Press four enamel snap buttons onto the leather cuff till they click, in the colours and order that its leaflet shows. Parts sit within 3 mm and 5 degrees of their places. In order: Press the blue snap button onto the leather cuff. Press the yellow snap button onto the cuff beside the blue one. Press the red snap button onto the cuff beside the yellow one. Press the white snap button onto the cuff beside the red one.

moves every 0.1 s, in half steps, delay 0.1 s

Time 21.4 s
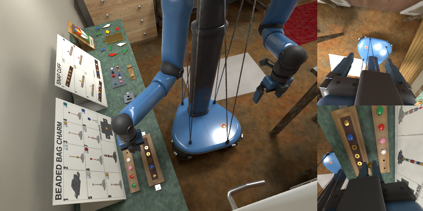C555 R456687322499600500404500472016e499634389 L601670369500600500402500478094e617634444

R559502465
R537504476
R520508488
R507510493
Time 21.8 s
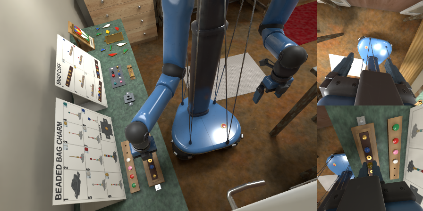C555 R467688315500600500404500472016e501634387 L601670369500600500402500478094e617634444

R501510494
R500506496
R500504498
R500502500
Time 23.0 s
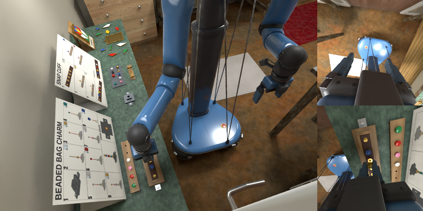C555 R468691313500600500404500472016e501634386 L601670369500600500402500478094e617634444

R500522502
R500524502
R500518500
R500512500
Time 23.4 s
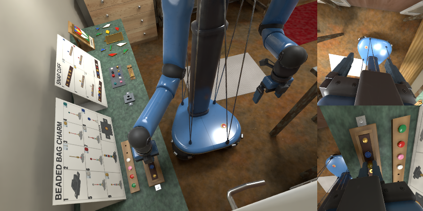C555 R468696314500600500404500472016e501634387 L601670369500600500402500478094e617634444

R500510500
R500512500
R502512500
R500516500
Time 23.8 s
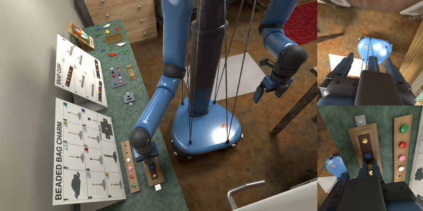C555 R468697314500600500404500472016e501634386 L601670369500600500402500478094e617634444

hold
hold
hold
R500506500
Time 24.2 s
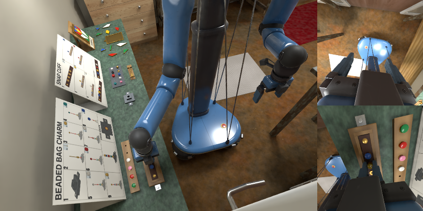C555 R468697314500600500404500472016e501634386 L601670369500600500402500478094e617634444

R500500502502500500517
R502498502
R502498500
hold
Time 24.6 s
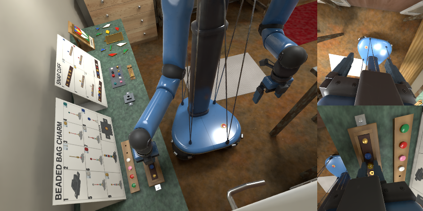C555 R468697314500600500404500472029e501634386 L600670369500600500402500478094e617634444

hold
hold
hold
R498488500
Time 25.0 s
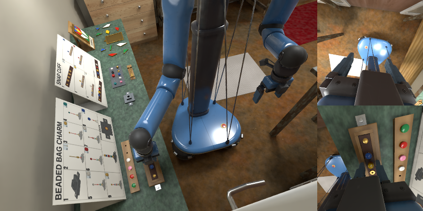C555 R468697314500600500404500472033e501634386 L601670369500600500402500478094e617634444

R496474498
R485468488
R471470476
R449482459
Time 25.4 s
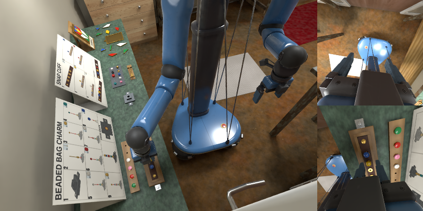C555 R465692312500600500404500472033e500633385 L601670369500600500402500478094e617634444

R434496446
R434500446
R443500453
R461502469
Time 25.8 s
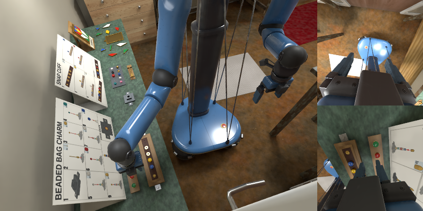C555 R452691301500600501404501472033e492628372 L601670369500600500402500478094e617634444

R480504483
R493506493
R499506496
hold
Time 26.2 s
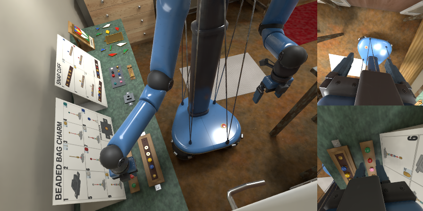C555 R448692297500600501404500472033e487625366 L601670369500600500402500478094e617634444

hold
hold
hold
hold
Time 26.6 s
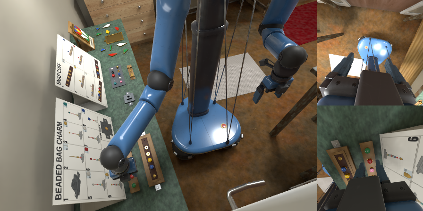C555 R448692297500600501404500472033e487625366 L601670369500600500402500478094e617634444

hold
R502510500
R502522500
R502526500
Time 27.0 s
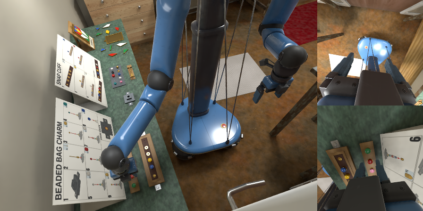C555 R448694297500600500404500472033e487625366 L601670369500600500402500478094e617634444

R500526500498500500475
R500520500
R500512500
hold
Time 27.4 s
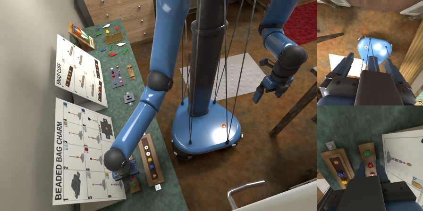C555 R448699297500600500404500472033e487625365 L601670369500600500402500478094e617634444

hold
R500500500500500500492
R500500502500500500492
R500498500500500500492
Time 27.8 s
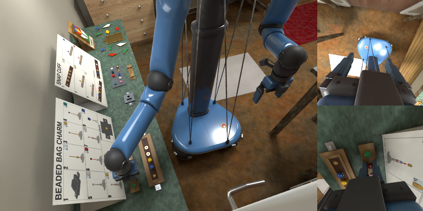C555 R448699297500600500404500472016e487624365 L601670369500600500402500478094e617634444

hold
hold
hold
hold
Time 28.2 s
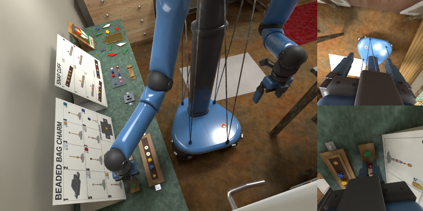C555 R448699297500600500404500472016e487624365 L601670369500600500402500478094e617634444

hold
R500488502
R502474502
R508466513
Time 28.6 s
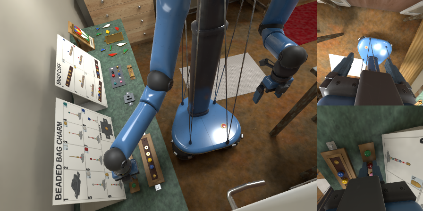C555 R448697297500600500404500472016e487625366 L601670369500600500402500478094e617634444

R519462527
R533462546
R543466564
R548480572
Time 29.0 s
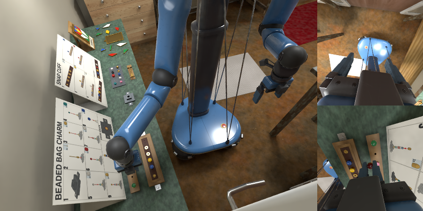C555 R453689304500600499404500472016e491629373 L601670369500600500402500478094e617634444

R550494573
R543502562
R532504548
R520506531
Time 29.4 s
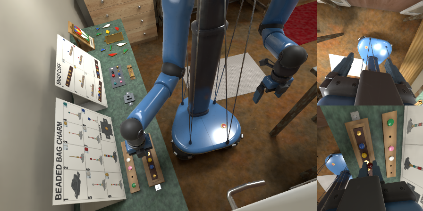C555 R463688319500600499404500472016e500634388 L601670369500600500402500478094e617634444

R512508516
R505508505
R502510498
R500508496
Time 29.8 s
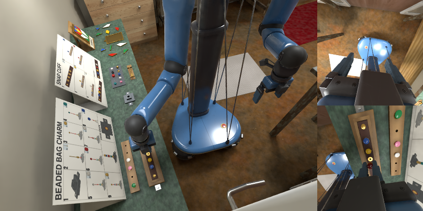C555 R465689322500600500404500472016e503635393 L601670369500600500402500478094e617634444

R499504496
R500502498
hold
hold
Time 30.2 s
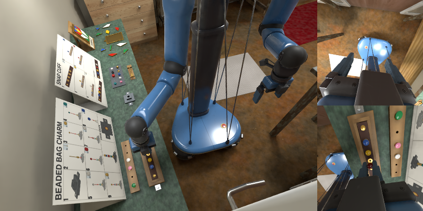C555 R465690321500600500404500472016e502635392 L601670369500600500402500478094e617634444

hold
hold
R500508502
R500518504
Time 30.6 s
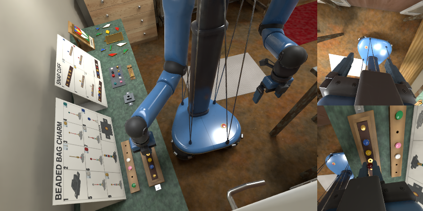C555 R465691321500600500404500472016e503635392 L601670369500600500402500478094e617634444

R500524502
R500524500
R500518500
R500512500
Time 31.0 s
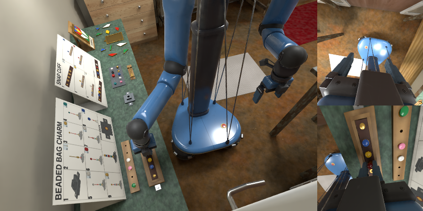C555 R465696322500600500404500472016e503635392 L601670369500600500402500478094e617634444

R500510500
R500512500
R500512500
R500514502
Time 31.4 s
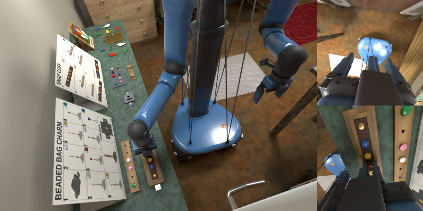C555 R465698321500600500404500472016e503635392 L601670369500600500402500478094e617634444

R500514502
hold
hold
R500506502
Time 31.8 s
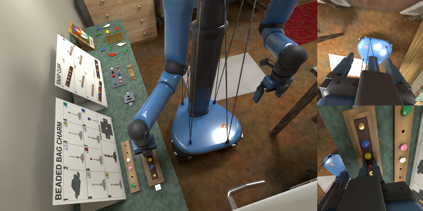C555 R465698321500600499404500472016e503635392 L601670369500600500402500478094e617634444

R500500502502500500517
hold
hold
hold
